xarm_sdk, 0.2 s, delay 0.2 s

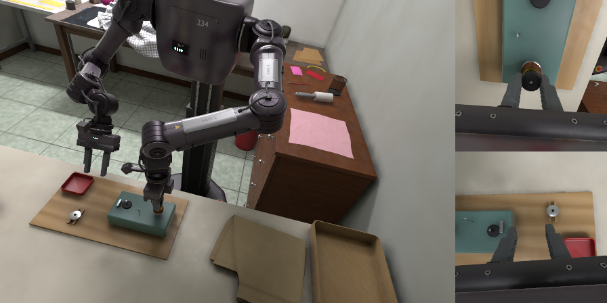R 498 -145 181, 54 10 -84, 19 -98 0, 41. L 490 66 122, 0 0 -100, -99 -15 0, 25. Camera 937 317 840, -73 -11 -67, -30 94 17
right.set_servo_cartesian([498.5, -144.8, 181.3, -179.9, -33.1, 10.7])
right.set_gripper_position(316)
left.set_servo_cartesian([489.9, 66.0, 122.0, 179.9, 0.2, -81.1])
left.set_gripper_position(196)

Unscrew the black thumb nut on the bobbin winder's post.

right.set_servo_cartesian([498.4, -145.0, 181.2, -179.9, -33.0, 10.7])
left.set_servo_cartesian([489.4, 65.4, 122.3, 180.0, 0.3, -30.5])
left.set_gripper_position(147)
